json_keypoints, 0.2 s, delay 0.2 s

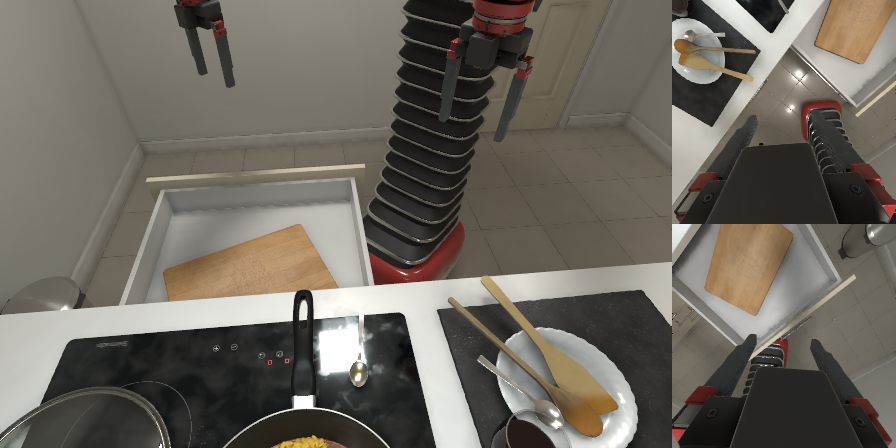R 702 -118 415, 0 0 -100, 0 -100 0, 80. L 598 387 443, 0 0 -100, 0 -100 0, 80. Camera 1129 574 756, -53 -47 -71, -65 76 -2
{"right": {"points": [702.8, -117.4, 535.1, 702.4, -67.5, 415.0, 702.6, -167.5, 415.2]}, "left": {"points": [598.5, 387.6, 563.0, 598.5, 337.3, 443.1, 598.3, 437.3, 442.9]}}

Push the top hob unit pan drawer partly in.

{"right": {"points": [703.4, -117.5, 483.2, 703.2, -67.6, 363.2, 703.3, -167.6, 363.2]}, "left": {"points": [598.6, 387.4, 511.5, 598.5, 337.2, 391.6, 598.4, 437.2, 391.5]}}
